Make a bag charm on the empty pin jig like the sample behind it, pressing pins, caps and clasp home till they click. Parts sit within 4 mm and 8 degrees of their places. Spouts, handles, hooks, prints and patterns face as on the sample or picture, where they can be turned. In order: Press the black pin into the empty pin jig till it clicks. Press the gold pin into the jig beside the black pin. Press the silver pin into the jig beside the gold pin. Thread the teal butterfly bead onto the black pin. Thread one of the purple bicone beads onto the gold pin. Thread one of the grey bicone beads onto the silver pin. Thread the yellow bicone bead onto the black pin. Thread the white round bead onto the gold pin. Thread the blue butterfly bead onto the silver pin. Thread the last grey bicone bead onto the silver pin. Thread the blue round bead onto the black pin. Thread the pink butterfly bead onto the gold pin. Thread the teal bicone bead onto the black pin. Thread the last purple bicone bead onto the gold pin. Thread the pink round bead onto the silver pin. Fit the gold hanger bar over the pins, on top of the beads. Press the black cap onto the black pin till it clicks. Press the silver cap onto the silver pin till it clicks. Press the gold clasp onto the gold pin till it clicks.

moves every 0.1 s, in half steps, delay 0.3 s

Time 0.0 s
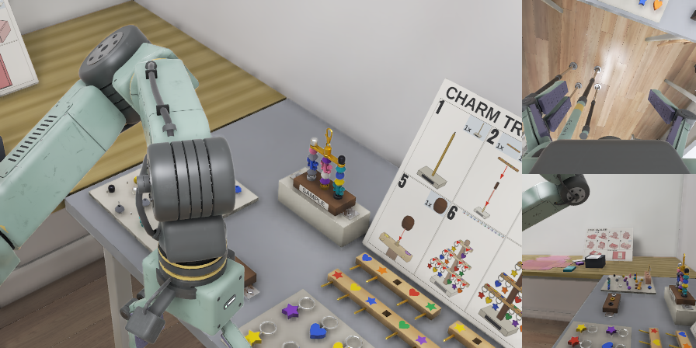C537 R487673396500600500583500444120e462636479

hold
B505500500
B518500500
B532500500
B537500500
B531500499
B515500499
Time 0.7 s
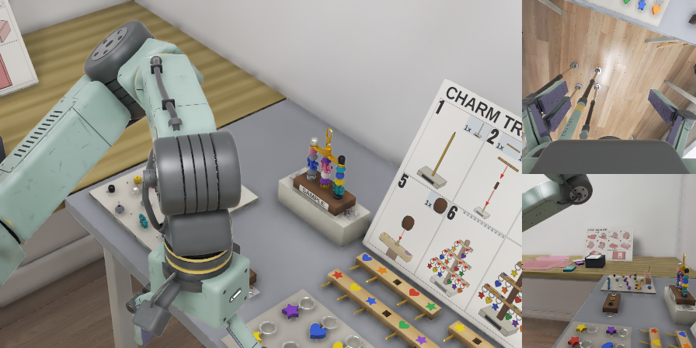C537 R491673401500600500583500444120e466636485

hold
hold
hold
hold
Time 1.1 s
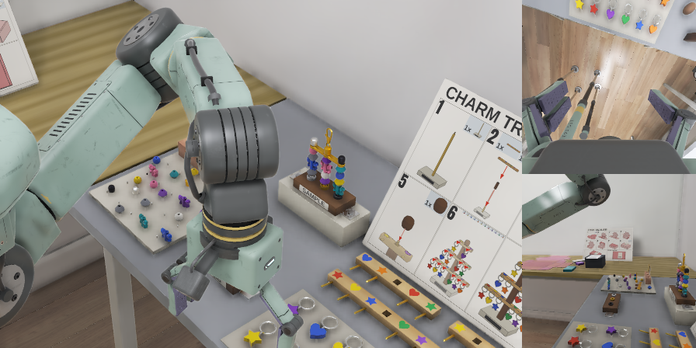C537 R496673408500600500583500444120e471636492

hold
hold
R498504517500494500500
R495508540500486500500
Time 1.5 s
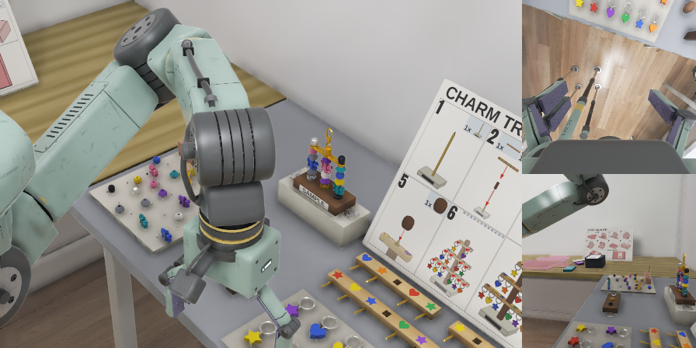C537 R496673408500600500583500444120e471636491

R492510567500480500500
R489514591500476500500
R488518601500474500500e401520560
R487518604500472500500e386506550
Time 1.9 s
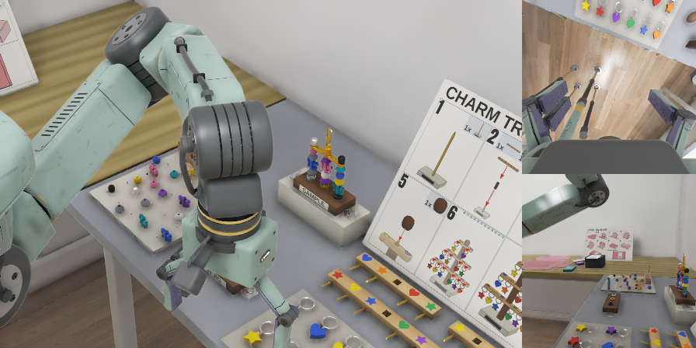C537 R495674416500600500588500452120e464638498

R486518606501472502500e388512542
R486518606501472502500e384504531
R488518605503474501500e391506522
R487518606502474499500e393500510
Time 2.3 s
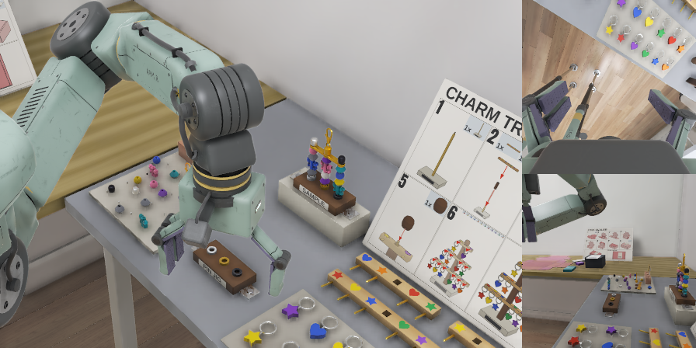C537 R492678439500600499596500471120e441643510

R487518604500474500500e400496501
R488518605503472501500e415504500
R488518605503472501500e428514499
R488518605502474499500e427494488
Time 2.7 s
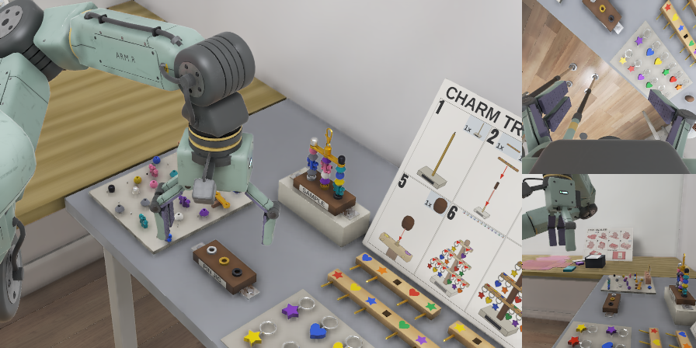C537 R489682462500600499600500490120e417643513

R488518605502474499500e439490486
R487516606503472501500e454504492
R491518602503472501500e469514497
R491516590502474499500e476512498
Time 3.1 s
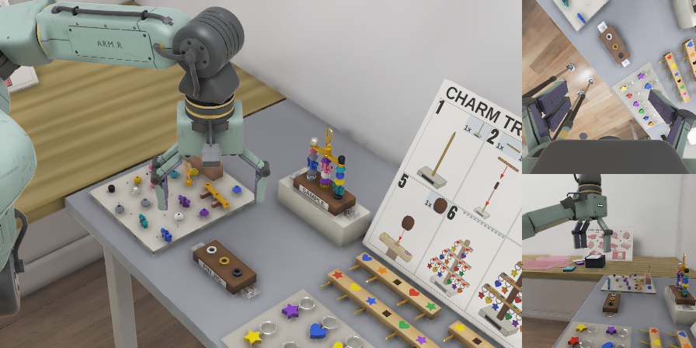C537 R486687486500600499599500511120e401644511

R493510566502478499500
R497506539502484499500
R499504519
hold
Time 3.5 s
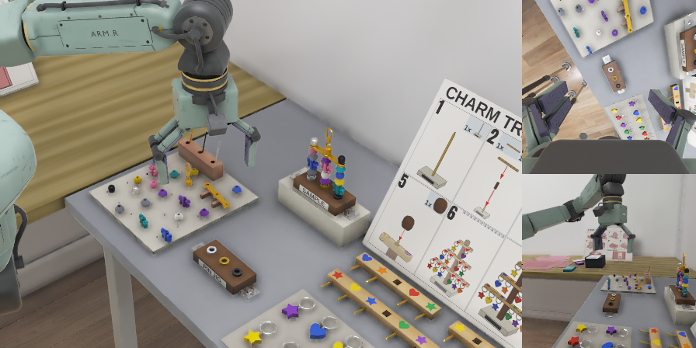C537 R484690505500600499595500530120e395647510

R502500499501500502500
hold
R501500502500500500460
R501504513500496500460
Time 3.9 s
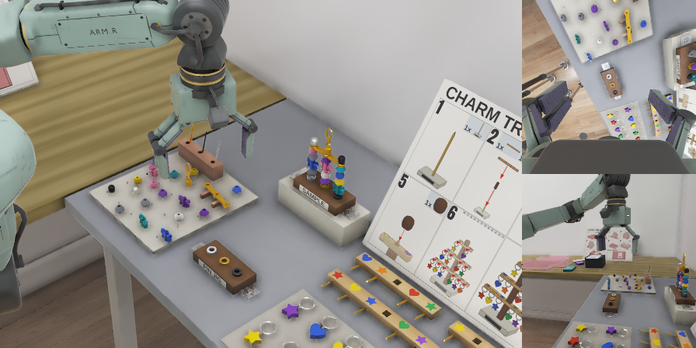C537 R484690507500600500594500534120e395647510

R499508531501492502460
R498516554501488506460
R497520575502486508460
R496524587501486506460e516504505
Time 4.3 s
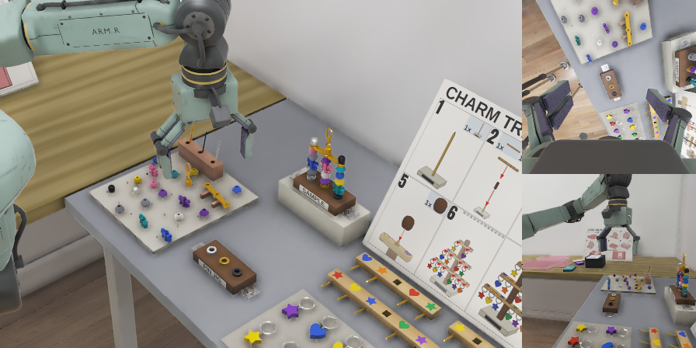C537 R484691511499600500593501537108e396648510

R497526593501484506460e519504505
R496526594504484507460
R495524593504486507460
R497524592504486507460
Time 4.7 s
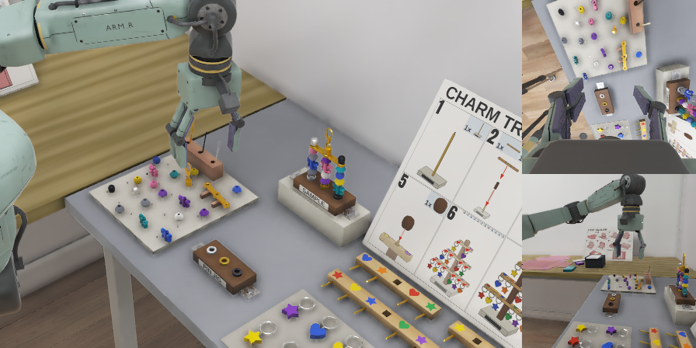C537 R483696529493600500588506547072e399649512

R497526592506484506460
R496524587506484506500e539508508
R498520574506486506500e540502505
R499514556506488506500
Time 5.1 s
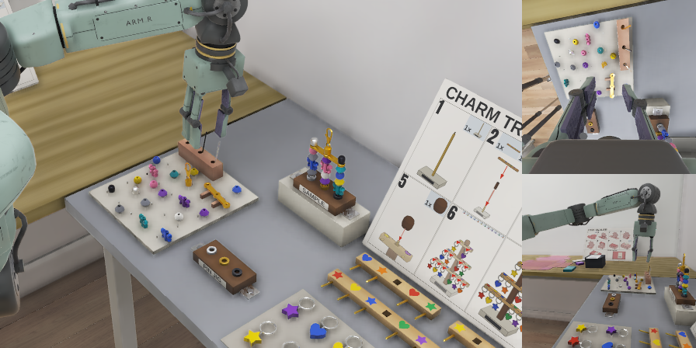C537 R482702550488599500581510557035e407652514

R499510535505492504500
R499504514504496503500
hold
R500498500
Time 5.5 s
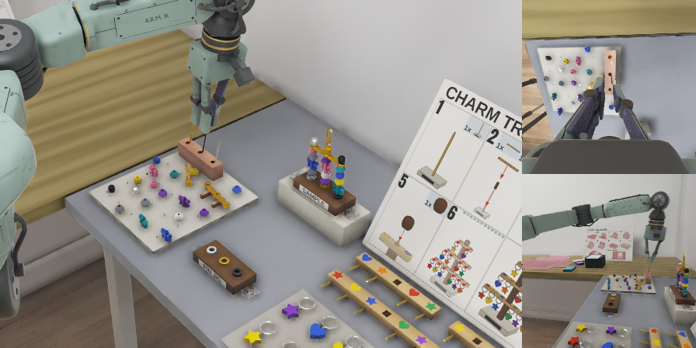C537 R481705562484599501576512565013e414653515

hold
R500504500
R497526502
R493548504501500497500
R495542503
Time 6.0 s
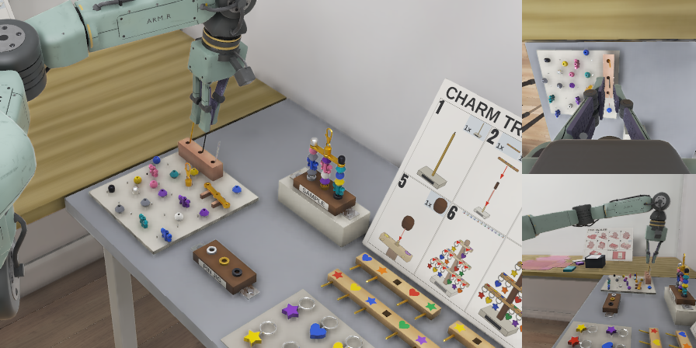C537 R481705562483599502575511565013e414653515

R496526500
hold
hold
hold
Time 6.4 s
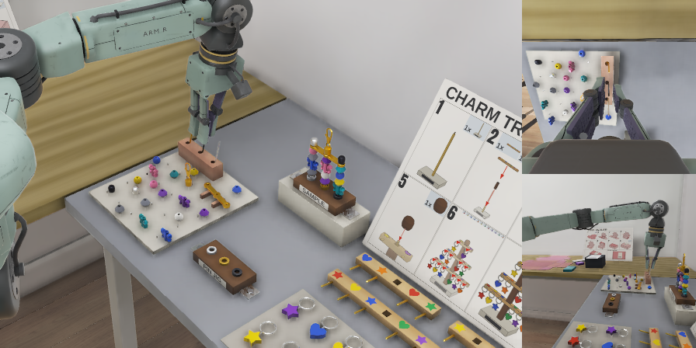C537 R480713563484599502575510565013e412658516

R500500500500500500487
hold
hold
hold
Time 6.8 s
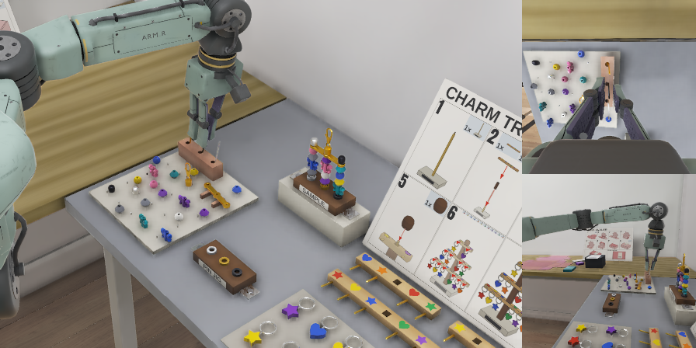C537 R480714563485599503575510565012e411658516

hold
hold
hold
hold
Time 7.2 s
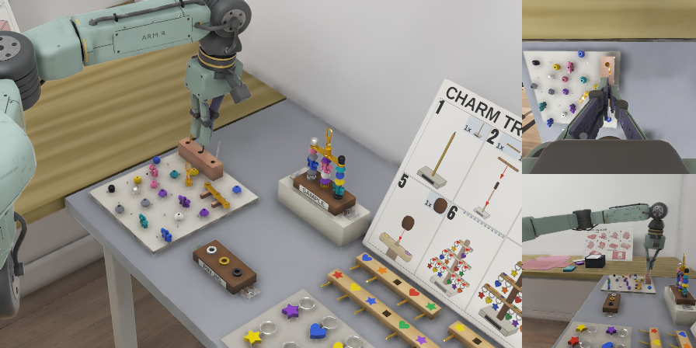C537 R480714563484599502575510565001e411658516

R501490502
R501472502e503480496
R501446497e501464493
R501418490501500497500
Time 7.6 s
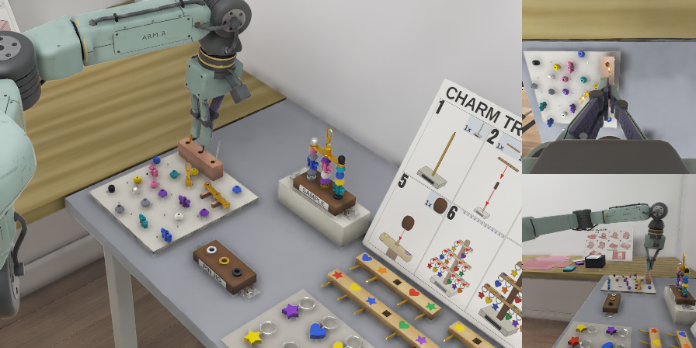C537 R480713563484599502575511565001e412658516

R506420469
R514448439500500496500
R520478413499500494500
R520504401497500495500e472496495
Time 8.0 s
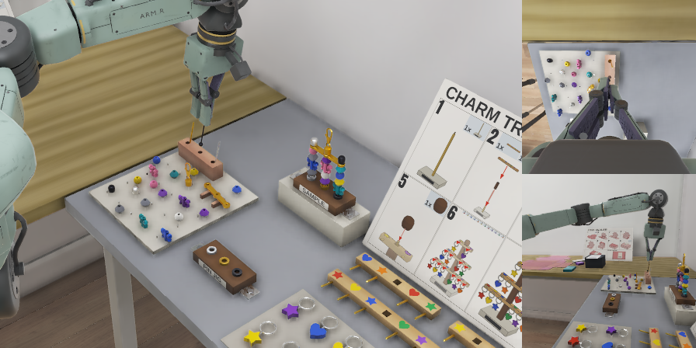C537 R480699560486599503575509565001e411650514

R522518393495500496500e477500497
R523524390497500495500e483504498
R524524392496500493500e488508500
R523522390496500493500e494510501
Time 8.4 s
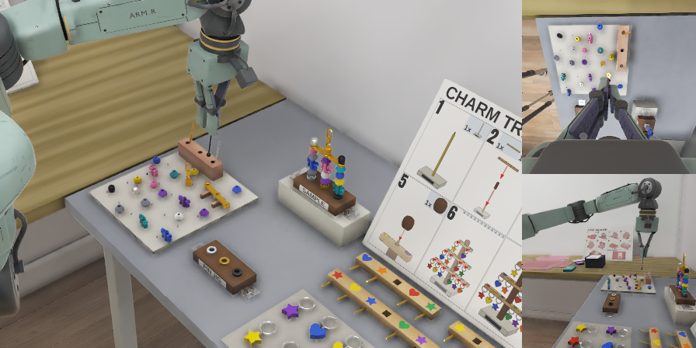C537 R485697539490599503576506565001e405648513

R523522390496500493500e501506502
R523524390497500495500
R522522393497500495500
R521522399496500493500
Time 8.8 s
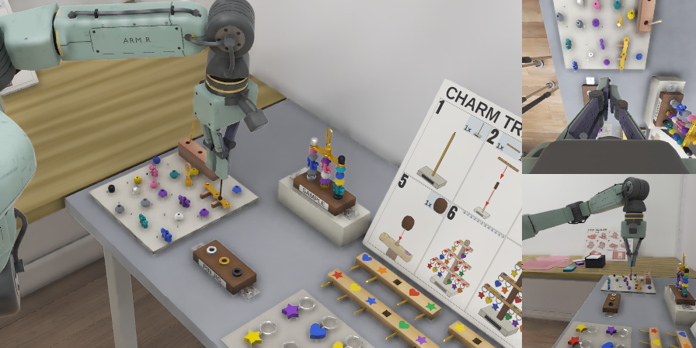C537 R490702515495600502576503565001e403649513

R517518417
R513512442495500496500
R509506467
hold
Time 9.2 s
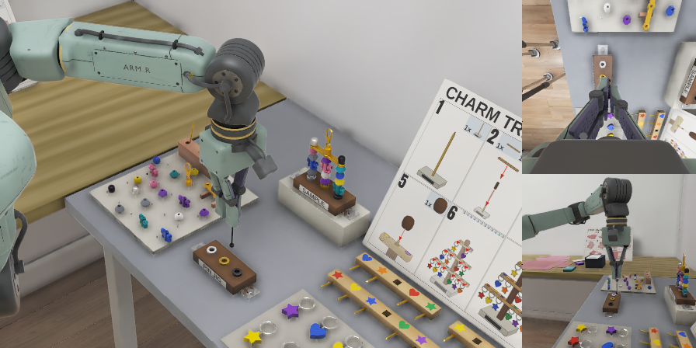C537 R494706494498600501576500565001e407650514

R501502497
hold
hold
R500510500
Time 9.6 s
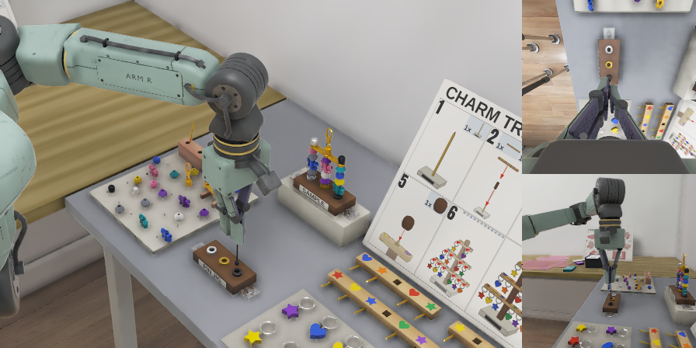C537 R495707490500600500576500565001e408651514

R502520499
R502520499
R500516500502498499500
R500512500e497498499
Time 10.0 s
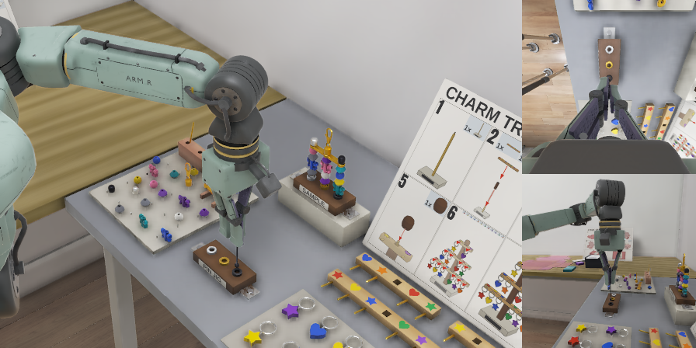C537 R496709490500600500576500565001e409652514

R500512500e497496499
R500516500e498502501
R500516500
R500518500
